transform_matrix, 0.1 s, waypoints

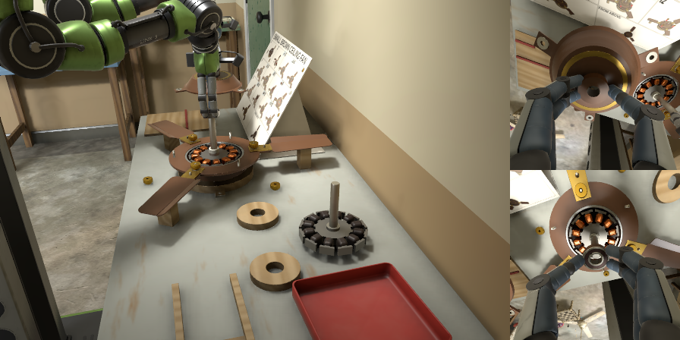R 432 29 180, -1 -3 -100, -24 -97 3, 30, tips 0 -24 144, 12 23 146, -12 24 147. L 471 251 217, -1 4 -100, 20 -98 -4, 33, tips 0 25 145, 12 -24 146, -12 -25 146. Base. Camera 312 -995 526, 19 87 -45, 97 -23 -4
right matrix: 0.972 -0.237 -0.006 0.432 -0.237 -0.971 -0.027 0.029 0.000 0.028 -1.000 0.180; gripper: 0.030; thumb: 0.000 -0.024 0.144; index: 0.012 0.023 0.146; middle: -0.012 0.024 0.147
left matrix: 0.980 0.197 -0.006 0.471 0.197 -0.980 0.039 0.251 0.002 -0.039 -0.999 0.217; gripper: 0.033; thumb: 0.000 0.025 0.145; index: 0.012 -0.024 0.146; middle: -0.012 -0.025 0.146
base: 0.000 0.000 0.000

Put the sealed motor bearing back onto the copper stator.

right matrix: 0.972 -0.236 -0.011 0.432 -0.237 -0.971 -0.026 0.028 -0.005 0.027 -1.000 0.172; gripper: 0.016; thumb: 0.000 -0.004 0.137; index: 0.012 0.006 0.141; middle: -0.012 0.006 0.141
left matrix: 0.983 0.184 -0.003 0.471 0.184 -0.982 0.037 0.250 0.004 -0.037 -0.999 0.218; gripper: 0.019; thumb: 0.000 -0.004 0.132; index: 0.012 0.002 0.136; middle: -0.012 0.000 0.137
